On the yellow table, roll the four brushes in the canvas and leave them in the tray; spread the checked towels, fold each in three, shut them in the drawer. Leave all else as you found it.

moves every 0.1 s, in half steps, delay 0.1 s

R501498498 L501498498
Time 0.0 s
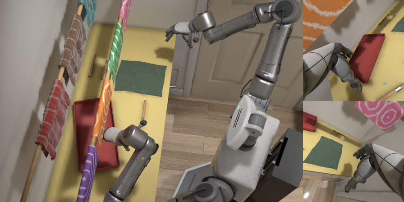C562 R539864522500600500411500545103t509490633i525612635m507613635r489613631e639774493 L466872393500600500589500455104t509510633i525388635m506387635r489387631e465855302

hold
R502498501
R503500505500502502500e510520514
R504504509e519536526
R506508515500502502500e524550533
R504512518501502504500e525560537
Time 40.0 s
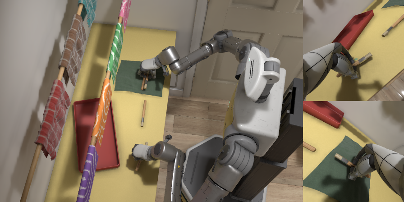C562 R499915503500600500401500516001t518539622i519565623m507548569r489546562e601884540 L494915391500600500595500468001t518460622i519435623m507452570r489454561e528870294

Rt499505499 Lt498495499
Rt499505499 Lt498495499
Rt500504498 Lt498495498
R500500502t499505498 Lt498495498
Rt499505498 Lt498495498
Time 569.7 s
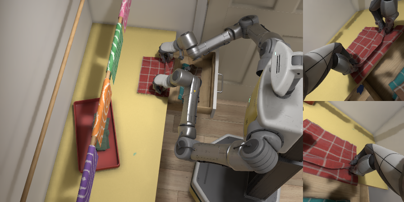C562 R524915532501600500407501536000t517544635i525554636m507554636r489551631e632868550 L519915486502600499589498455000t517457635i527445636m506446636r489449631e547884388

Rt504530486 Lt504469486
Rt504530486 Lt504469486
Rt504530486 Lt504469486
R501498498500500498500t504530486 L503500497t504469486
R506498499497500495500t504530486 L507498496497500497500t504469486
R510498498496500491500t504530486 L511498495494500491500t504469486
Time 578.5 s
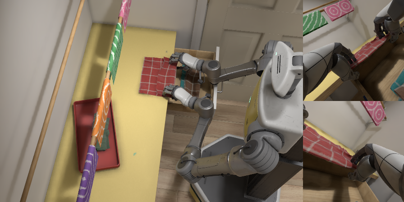C562 R537922528446579530431438538036t515526634i525578635m507580636r489576631e668893516 L531922481449579534565562456037t514475634i525422635m506422635r489424631e549891368

R500494500t501503500i500494500m500494499r500495500 L504494501t501497500i500504500m500505500r500505500
R502494500t501504500i500494500m500495500r500495500 L504494501t501496500i500504500m500505500r500505500
R502494500i500494500m500495500r500495500 Li500504500m500505500r500505500
Rt501504500i500493500m500495500r500495500 L504494499t501497500i500504500m500505500r500505500
R500494500i500493499m500494499r500495500e496496509 L504494499t501496500i500504500m500506499r500505500
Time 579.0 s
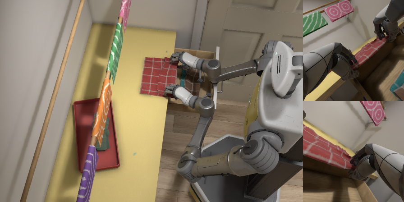C562 R537921529446579530431438538025t515531634i525572636m507574636r489568631e669893516 L531921482449579534565562456026t515470634i525428635m506428636r489432631e549891369

R500494500t501503500i499492499m500494499r500495500e496496509 L504494501i500504500m500506499r500505500
R500496500t501504500i499492499m500494500r500494500e498498507 L502494501t501496500i500504500m500506500r500505500
R499496502m500495500r500494500e497500503 L500494502t501496500i500504500r500505500e493494506
R499496502t501504500i500493499m500495500r500494500e495500503 L498496500i500504500m500505500r500505500
R496496501t501504500i500493499m500494499r500494500e495500503 L496496501t501496500i500505500m500506499r500506500
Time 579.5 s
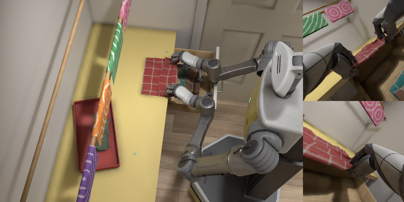C562 R537920529446579530431438538013t516536634i525564636m507567636r489560632e668892518 L532920482449579534565562456015t516466634i525435635m506435636r489440632e548891370

R496496501t501504500i500494500m500495500r500494500e493500504 L496496501t501496500i500505500m500506499r500506500
R498496500t501504500i499494500m500495500r500495499e495500503 L498494500t501496500i500505500m500506499r500506500
R500496500t501505500i499494499m500495500e497500503 Lt501496500i500505500m500505500
Rt501505500i500492499m499494500e499500502 Lt501495500i499506500m500505500r500503499
Rt501507499i500493498m499493499r500499500 L501498498t501494500i499507500m500506500
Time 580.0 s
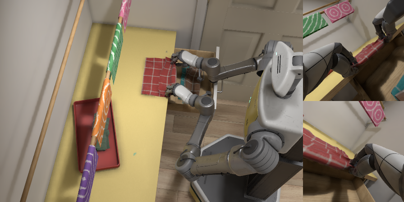C562 R536919530446579530431438538003t517539635i525558636m507560636r489552631e667892519 L531919483449579534565562456005t516462635i526440636m507441636r488447632e548890370

Rt501503499i499497499m500493499 Lt500498499i499508498m500507499
Rt501510497i498494498m500495498 Lt501491498m500505498
Rt503522493i497489496m499492496 Lt503479493i497512496m499508496
Rt504532487i496484493m499489494 Lt504467488i496515494m499511494
Rt504533486i495482492 Lt504466486i495517493
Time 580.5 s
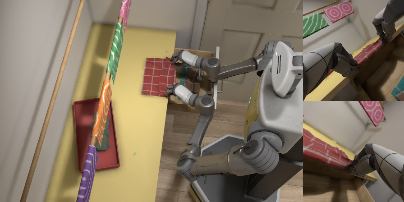C562 R536918530446579530431438538000t517540635i526555636m507558637r489551631e667892519 L531918483449579534565562456002t516463635i525446636m507443637r488448632e547890370

Rt504532486i493482492m499489494 Lt504467486
Rt504531486 Lt504467486m498513494
R502502500t504530486i495480491m499489494 Lt504467486
Rt504530486 Lt504467486
Rt504530486 Lt504467486m499513493
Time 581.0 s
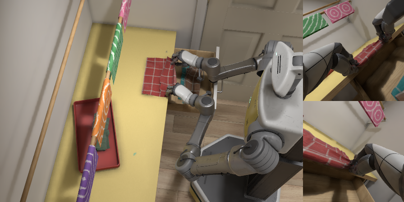C562 R536918529446579530431438538000t517543635i527556636m506558637r489551631e667892519 L531918483449579534565562456000t517460635i529448635m507442637r488447632e548890370

Rt504530486 Lt504467486
Rt504530487 Lt504467486
Rt504530487 Lt504467486
Rt504530487 Lt504467486
Rt503529487 Lt504467486
Rt503529486 Lt504467486
Rt503529486 Lt504467486
Rt503529486 Lt504467486
Rt503529487 Lt504467486
Rt503529487 Lt504467486
Rt503529487 Lt504467486
Rt503529487 Lt504467486
Rt503529487 Lt504467486
R502500500t503529487 L501500496t504467486
R508496498t503529487 L507496496t504467486
R514492499t503529487 L513492495t504467486
R518490498t503529487 L518490496t504467486
R520490497t503529487 L519492495t504467486
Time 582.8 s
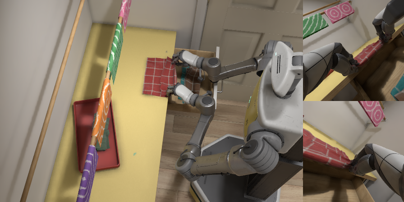C562 R537918529446579529431438538000t517544635i525558637m507557636r489551631e669892519 L532918483449579534565562456000t517460635i529448635m506443637r488448631e548890370

R522492497t503529487 L521494495t504467486
R526494496t503529487e519490502 L525496494500500498500t504468486
R530496495500500498500t503529487e523488503 L529496493t504468486
R532498495t503529487e527486500 L531498493500500498500t504468486
R534498494t503529487e528486497 L534498494498500499500t504468486
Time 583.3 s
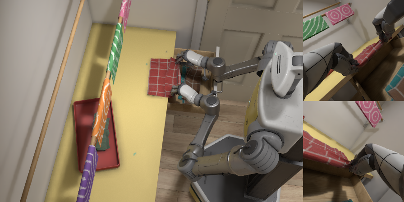C562 R543916529446579529431439538000t517544635i525557637m507557636r489551631e674889519 L538916482449579534566561456000t517460635i529448635m506443637r488448631e551892371

R532498496500500498500t503529487 L532496495t504468486
R530498497t503529487 L527496493500500498500t504468486
R524496496t503529487 L523498494500500498500t504468486e505502503
R519496495500502498500t503529487 L517498494t504468486
R510494500497500495500t503529487 L510496498497500495500t504468486
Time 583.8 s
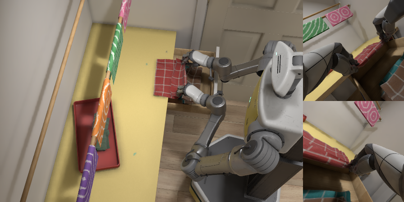C562 R551916528447580529430440539000t517544635i525557637m507557636r489551631e681886518 L545916481451580533567560455000t517460635i529448635m506443637r488448631e554894371

R500492502492496483500t503529487 L502492500490498482500t504468486
R495488503487494472500t503529487 L496490501483494473500t504468486
R490486502484494467500t503529487 L492488502480494470500t504467486
R492488502487494470500t503529487 L492488500483496473500t504467486
R496492499494496483500t503529487 L495490497490498484500t504467486
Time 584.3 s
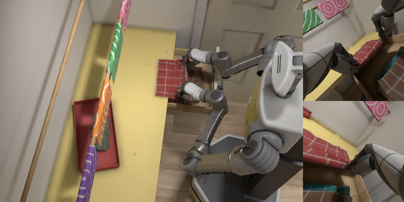C562 R552915528461590520420456541000t517544635i525558637m507557636r489551631e676878531 L546915481464590524577543452000t517460635i529448635m506443637r488448631e555894375

Rt503529487 Lt504467486
R501496498500500498500t503529487 Lt504467486
R502496500t503529487 Lt504467486
Rt503529487 Lt504467486
Rt503529487 Lt504467486
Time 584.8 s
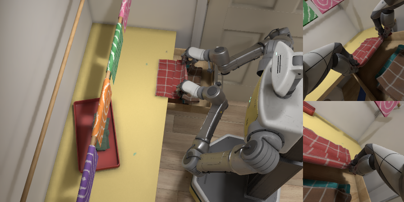C562 R551914528468593516416464540000t517544635i525558637m507557636r489551631e673875536 L546914481470593519580536451000t517460635i529448635m506443637r488448631e556894376

Rt503529487e508526471 Lt504467486
Rt503529487e513548443 L501498498t504467486
Rt503529487e512556431 Lt504467486
Rt503529487e508552430 Lt504467486
Rt503529487e505542441 Lt504467486
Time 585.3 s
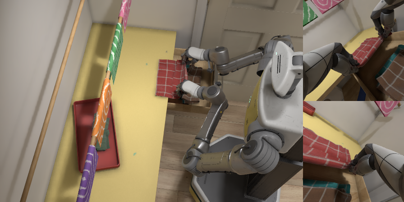C562 R551914528468593516416464541000t517544635i525558637m507557636r489551631e675882528 L546914481470593519580536451000t517460635i529448635m506443637r488448631e556894376

Rt503529487 Lt504467486
Rt503529487 Lt504467486
Rt503529487 Lt504467486
Rt503529487 Lt504467486
Rt503529487 Lt504467486
R498494500497500495500t503529487 L498496499497498495500t504467486e494494508
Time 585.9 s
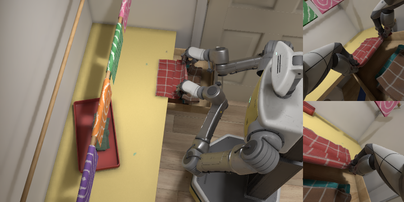C562 R551914528468593516416464541000t517544635i525558637m507557636r489551631e675888520 L546914481470593519580536451000t517460635i529448635m506443637r488448631e556894376

R492490502492498483500t503529487 L492492500490496484500t504467486
R486488503487494472500t503529487 L486488501483494473500t504467486
R484488504484492467500t503529487 L484490502480494470500t504467486
R484490504483494465500t503529487 L486490501480496470500t504467486
R486492501485496464500t503529487 L486492501480496468500t504467485e488480536
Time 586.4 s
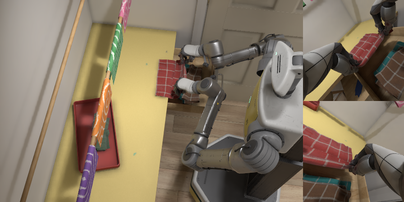C562 R549913528486599506409485540000t517544635i525558637m507557636r489551631e666882532 L544913482488599508586514452000t517460635i529448635m506443637r488448631e556892381

R486494501487496464500t503529487 L486494501480496466500t504467485e471470534
R484494504485496462500t503529487 L484496500481498465500t504467486e462462530
R482494504485498462500t503529487 L484496500482498467500t504467486e459458528
R482494504487498462500t503529487 L482496500481498465500t504467486e457456527
R482496504487498462500t503529487 L482498500481498465500t504467485m499513493e457454529
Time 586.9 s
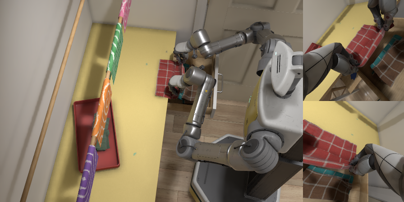C562 R546913528518598493409519537000t517544635i525558637m507557636r489551631e647874545 L541913482518598491587480454000t517460635i529448635m506443637r488448631e549885389

R481498505485498464500t503529487 L480498501481498465500t504467485e459450526
R478496503489498470500t503529487 L478498501485498473500t504467486e464452521
R476496504494500483500t503529487 L477498499492498483500t504467486e470462511
R476496502498500492500t503529487 L477500497t504467486e474472504
R474498502t503529487 L473500498500500498500t504467486e476476502
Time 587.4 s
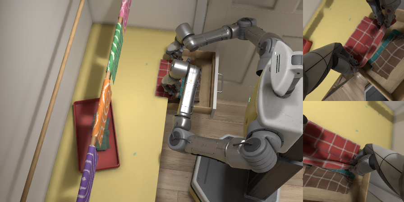C562 R541913529541590484416544532000t517544635i525558637m507557636r489551631e629870549 L536912482540589480580455459000t517460635i529448635m505443637r488448631e540874394

R474498502t503529487 L471500499t504467486e477476499
R474500504502502501500t503529487 L473500498501500504500t504467486e477476497
R476498504503502505500t503529487 L475498498501500506500t504467486e478478495
R480496503504502507500t503529487 L477498497504500507500t504467486e480480493
R484496502504500507500t503529487 L481498496t504467486e484482494
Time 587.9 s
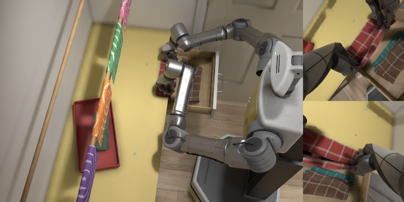C562 R535913529540590485416543532000t517544635i525558637m507557636r489551631e622870548 L530913483538590480580457459000t517460635i529448635m505443637r488448631e534868393

Rt503529487 Lt504467486e491490496
Rt503529487 L497500497500500502500t504467486
R500496502t503529487 Lt504467486
Rt503529487 Lt504467486
Rt503529487 L499498496t504467486
Rt503529487 Lt504467486
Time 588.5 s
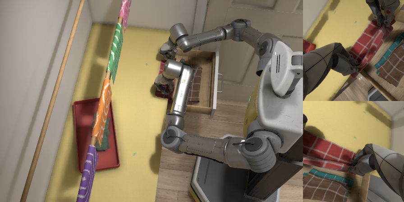C562 R533913529538592486414540532000t517544635i525558637m507557636r489551631e621870547 L528913483537591481581459458000t517460635i529448635m505443637r488449631e532866392

R498498500500500502500t503529487 L497498497500498502500t504467486
R492498500503498505500t503529487 L491500496503496505500t504467486
R486498501504498507500t503529487 L486502495504496509500t504467486
R484498500504496509500t503529487 L484502494504496509500t504467486
R484500500504496509500t503529487 L485502495504496509500t504467486
R484500500504496509500t503529487 L486502495504494509500t504467486
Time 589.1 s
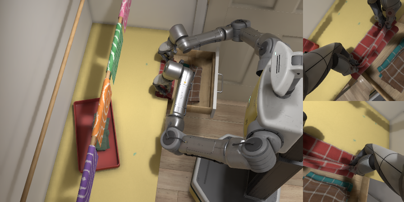C562 R529913529533594489411535531000t517544635i525558637m507557636r489551631e621871547 L525913483532593485584465460000t517460635i529448635m505443637r488449631e532867391

R487500499502496508500t503529487 L488502495504496507500t504467486
R494498499501498506500t503529487 L495500495501498506500t504467486
Rt503529487 Lt504467486
Rt503529487 Lt504467486
Rt503529487 L501500498500500500500t504467486
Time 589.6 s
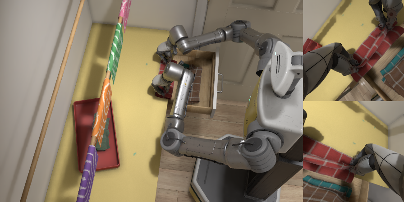C562 R527914529529595491409530529000t517544635i525558637m507557636r489551631e621872546 L523913483528595487587469461000t517460635i529448635m505443637r488449631e531868390

Rt503529487 Lt504467486
Rt503529487 Lt504467486
R500498500502500501500t503526488i496481492m499492495r500502500 L499498496500500502500t504470487i492512494m501510494r500498500
R496496501503500505500t500509495i499495497m499503498r500510501 L495498497503500505500t501487494i496501499m502498498r500490501
R494496501504502509500t498488499i501513500m499517500r500520501 L494498499504500509500t498509498i499485500m501487499r500478502
R494496501503502512500t497479500i501520499m499521500r500525501 L494500499505500511500t497519500i502478500m500483500r500477500
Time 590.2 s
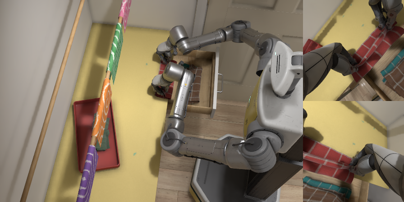C562 R526914529527596492409528529000t518544634i524559637m507559635r489557632e621872546 L522914483526596489588471461000t517457634i525442636m506442636r488443632e531868389

R494498501503500512500t496476501i500522499r500515500 L494500499505500513500t496523500i499478499m500483499
R494498501505500511500t498486501i500512499r500510499 L494498499505500513500t498513500i499487499m500488500r500491499
R496498501505500511500t499496500i500503500 L494498499505500511500t499504500i499497499
R496498499505500511500i500499500 L496498499507500511500
R498498499503500512500 L496498501507500511500
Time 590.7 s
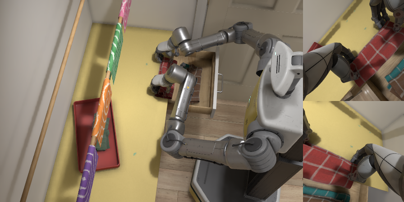C562 R524914530517598495406518530040t514522634i525579636m506579636r489579631e624874545 L520914483516598492590482460041t514478634i525421635m506421635r488421632e531868388

R498498499503500512500 L496498501505500511500
R498498499505500511500 L498498500504500509500
R496498499504500507500 L498498500503500505500
R496500499501500504500 L496500499501500504500
R494500501 L494500499500500502500
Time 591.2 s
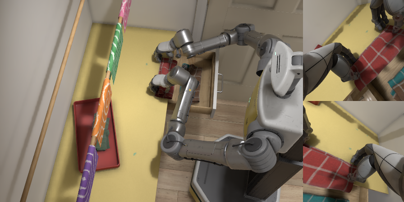C562 R522914531508600498405509531039t514523634i525578635m506579636r489580631e627876544 L518914484509600496591491460040t514477634i524421635m506421635r488421632e532869386

R496498501 L496498501
R498496499 L498496500
R496498499 L496498499
R487498499 L487498499
R478498501 L478498501e490486502
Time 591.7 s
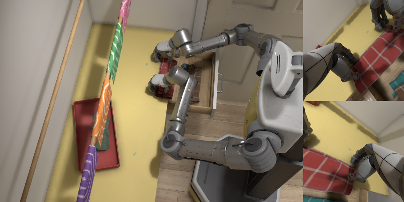C562 R521914531508600497405509531039t514523634i525578635m506579636r489580631e627876544 L516914485508600496591491460040t514477634i524421635m506421635r488421632e531869387

R473498500 L474498502
R473496500 L474496502
R480494501 L479494499
R484488502 L483490498
R490480500 L489482498
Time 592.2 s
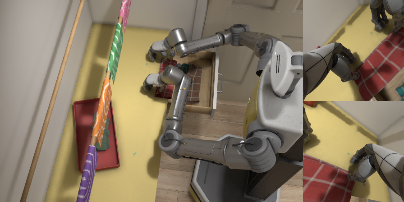C562 R514914532508600497405509531039t514523634i525578635m506579636r489580631e620875543 L510914485508600496591491460040t514477634i524421635m506421635r488421632e529866387

R494472499 L494472499
R500468498 L500468500
R505470497 L506470499
R512476497 L511476495
R512482497 L511484495
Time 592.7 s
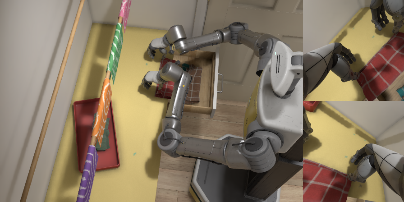C562 R513907532508600497405509531039t514523634i525578635m506579636r489580631e618873544 L509907486508600496591491460040t514477634i524421635m506421635r488421632e528864388

hold
hold
hold
R511496493503502505500t500497500i500503500m500503500r500502500 L509494496503502505500t500503500i500497500m500497500r500497500
R524490490505504511500t499494500i500506500m500506500r500506500 L521490493505504511500t499506500i500494500m500494500r500494500
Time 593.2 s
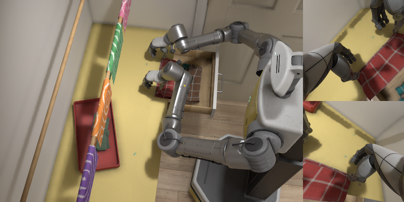C562 R514906532508600498405508531039t514523634i525579635m506579636r489580631e619873545 L510906485508600496591491459040t514478634i524421635m506421635r488421632e528864388

R538488485507506519500t499491500i500509500m500509500r500509500 L534486488508506517500t499509500i500491500m500491500r500491500
R545486481508506523500i500507500m500507500 L540486486511506522500e501512477
R547490481510508524500 L541490484512508524500
R545494481510508524500 L539494484512508524500
R541498482510508524500t500499500i500501500 L538500485511508522500
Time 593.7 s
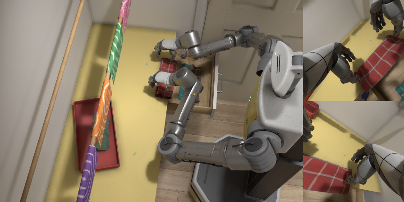C562 R524903529489599505408489536058t513514634i525588635m506588636r489589631e633878543 L518903483490599505588511454059t513486634i525412635m506412635r488411632e528867382

R539500482510508524500 L536502487513506521500
R539506482512506524500e566532459 L536506485514506523500
R539512482512506526500e569532453 L536510485514506523500
R537518481512506526500 L536518485514504523500e510518483
R537522483512506526500 L536522487514504523500
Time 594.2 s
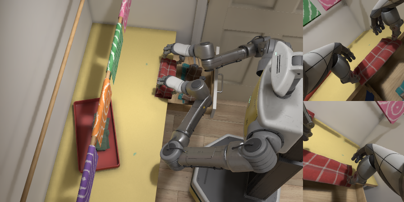C562 R533904525468594515415465540059t512513634i525589635m506588636r489589631e651886533 L527905480470594518581535452059t512487634i525412635m506412635r488411632e531873377

R533526484514506523500 L532526488514506523500
R530528487512506524500 L528528487513506521500
R522528489512506526500 L520528489513506521500
R516528490512506524500 L515528492513506521500
R508530492508504517500e523524433 L507530494510504514500
